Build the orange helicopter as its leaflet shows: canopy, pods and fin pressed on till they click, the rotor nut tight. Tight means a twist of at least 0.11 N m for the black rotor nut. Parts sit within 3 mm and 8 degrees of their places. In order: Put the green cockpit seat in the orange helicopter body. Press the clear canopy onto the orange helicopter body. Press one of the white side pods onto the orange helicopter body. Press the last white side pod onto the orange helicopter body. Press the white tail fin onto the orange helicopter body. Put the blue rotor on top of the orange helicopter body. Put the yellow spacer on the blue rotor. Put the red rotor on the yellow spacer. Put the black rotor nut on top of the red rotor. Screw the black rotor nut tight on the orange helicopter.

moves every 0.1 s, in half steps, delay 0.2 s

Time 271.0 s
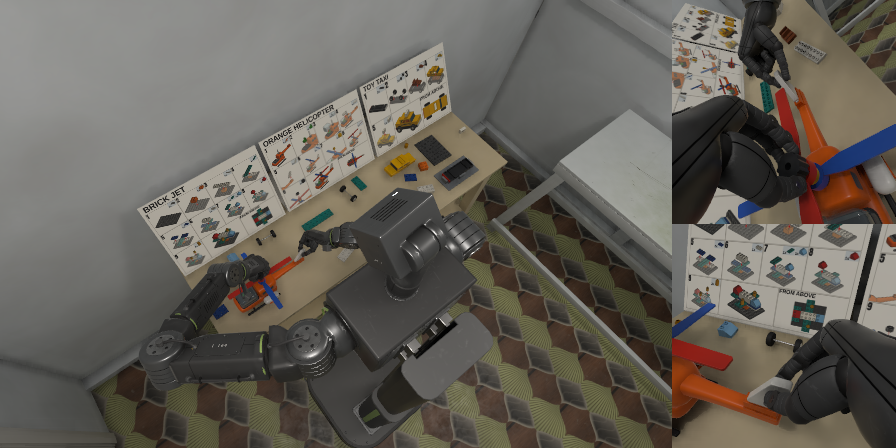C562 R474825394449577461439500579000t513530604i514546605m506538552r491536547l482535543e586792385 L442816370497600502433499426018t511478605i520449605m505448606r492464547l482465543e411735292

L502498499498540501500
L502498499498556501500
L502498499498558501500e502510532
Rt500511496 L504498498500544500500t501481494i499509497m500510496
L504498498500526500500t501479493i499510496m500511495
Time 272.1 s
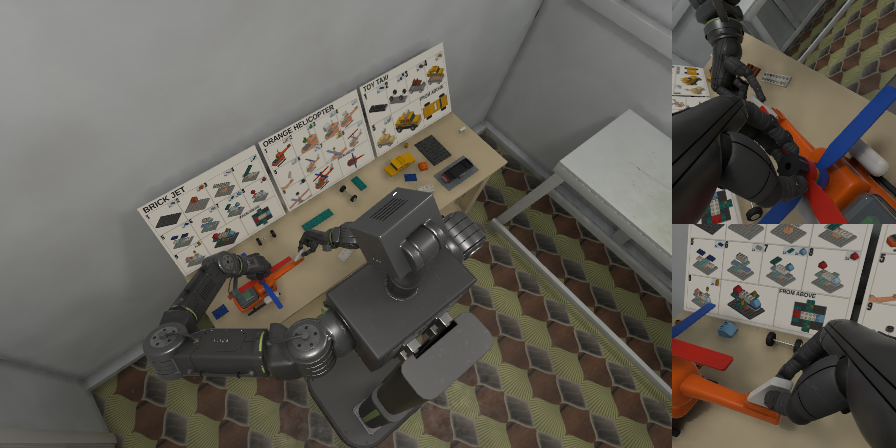C562 R473825394449577461439500579000t513530604i514546605m506538552r491536547l482535543e586792384 L442816370497600502412498453018t512478604i520448605m505448606r492464547l482465543e412737296

L502500499499538503500
L502500499499554503500
L502500499498558501500
L502498499498544501500t501482495i498509497m500510496
L502498499498526501500t501480494i498510497m500511495
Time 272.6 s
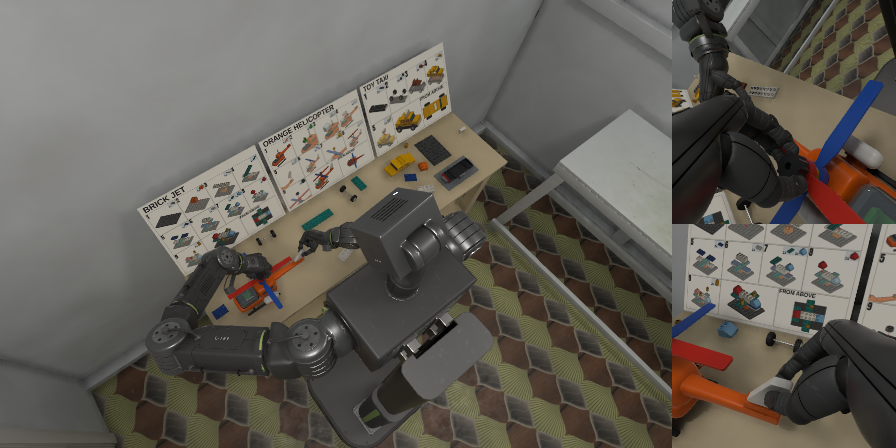C562 R474825394449577461439500579000t513530604i514546605m506538552r491536547l482535543e586792384 L442816370497600502404497471018t512478604i520448605m505448606r492464547l482465543e412738299

Lt500483495i499508497m500509496
hold
hold
hold
Lt500491498i499504499m500505498
